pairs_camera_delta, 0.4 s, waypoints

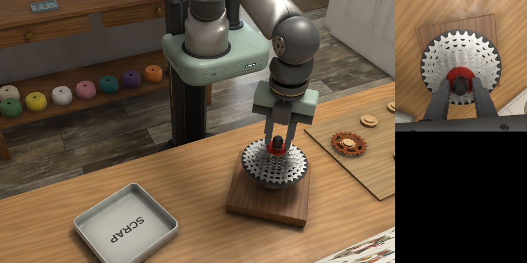R 163 17 809, 0 75 66, 94 22 -25, 29. Base. Camera 711, 0 -75 -66

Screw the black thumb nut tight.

position x=+0 y=+0 z=+0 rotation rx=+0.0 ry=-7.5 rz=-6.6 grip=-29
